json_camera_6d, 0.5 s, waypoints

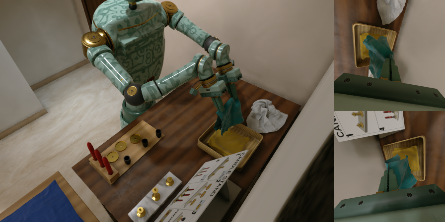R 230 -9 894, 44 84 32, -59 0 81, 2. L 305 -68 949, 38 88 27, 60 -1 -80, 2. Base. Camera 897, -2 -69 -72
{"right": {"position": [0.230, -0.009, 0.894], "rotation": [-0.677, 0.546, -0.493, -0.587, 0.004, 0.810], "gripper": 0.002}, "left": {"position": [0.305, -0.068, 0.949], "rotation": [0.706, -0.467, 0.533, 0.597, -0.012, -0.802], "gripper": 0.002}, "base": [0.000, 0.000, 0.000]}

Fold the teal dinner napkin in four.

{"right": {"position": [0.219, -0.039, 0.875], "rotation": [-0.677, 0.546, -0.493, -0.603, -0.028, 0.797], "gripper": 0.003}, "left": {"position": [0.292, -0.098, 0.930], "rotation": [0.712, -0.452, 0.538, 0.611, 0.021, -0.791], "gripper": 0.002}, "base": [0.000, 0.000, 0.000]}
